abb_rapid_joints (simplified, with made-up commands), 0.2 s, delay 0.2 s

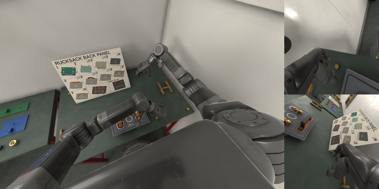R joints 45 33 -27 75 76 -88 -57, 523 -236 957, -1 0 -100, 26 97 0, 15, tips 17 26 106, 17 68 108, 6 43 74, -10 40 66, -22 39 60. L joints 45 -3 -80 91 62 -63 -52, 240 -217 876, 19 -17 -97, 64 77 -1, 17, tips 17 -25 106, 17 -69 108, 6 -44 74, -10 -40 66, -21 -39 59. Torso joints 383. Base. Head -23 55. Camera 59 -31 1465, 53 -22 -82, -39 -92 0
T_ROB_R: MoveAbsJ [45.1,32.9,-26.6,74.9,75.6,-88.0,-57.4], v10, fine, tool0;
T_ROB_R: g_MoveTo 14.6;
T_ROB_R: Set_thumb [16.7,25.9,106.4];
T_ROB_R: Set_index [17.1,67.7,107.8];
T_ROB_R: Set_middle [5.8,43.2,73.9];
T_ROB_R: Set_ring [-10.2,40.5,65.9];
T_ROB_R: Set_little [-21.8,39.5,59.7];
T_ROB_L: MoveAbsJ [44.5,-2.7,-80.5,90.8,61.8,-63.1,-52.0], v10, fine, tool0;
T_ROB_L: g_MoveTo 16.9;
T_ROB_L: Set_thumb [16.9,-24.6,106.4];
T_ROB_L: Set_index [17.1,-69.3,107.7];
T_ROB_L: Set_middle [6.4,-43.7,74.0];
T_ROB_L: Set_ring [-9.6,-40.4,65.9];
T_ROB_L: Set_little [-21.3,-38.9,59.4];
Set_torso [383.4];
Set_base [0.0,0.0,0.0];
Set_head [-22.9,55.0];

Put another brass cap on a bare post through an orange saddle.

T_ROB_R: g_MoveTo 14.5;
T_ROB_R: Set_thumb [16.7,26.0,106.4];
T_ROB_R: Set_index [17.0,67.5,107.7];
T_ROB_R: Set_middle [5.8,43.5,73.6];
T_ROB_R: Set_ring [-10.2,40.5,65.6];
T_ROB_R: Set_little [-21.5,39.5,59.9];
T_ROB_L: MoveAbsJ [46.9,-2.5,-85.2,88.4,63.8,-58.2,-52.4], v100, fine, tool0;
T_ROB_L: g_MoveTo 17.0;
T_ROB_L: Set_index [17.1,-68.9,107.7];
T_ROB_L: Set_middle [6.4,-43.8,73.5];
T_ROB_L: Set_ring [-9.7,-40.4,66.0];
T_ROB_L: Set_little [-20.6,-38.8,58.7];
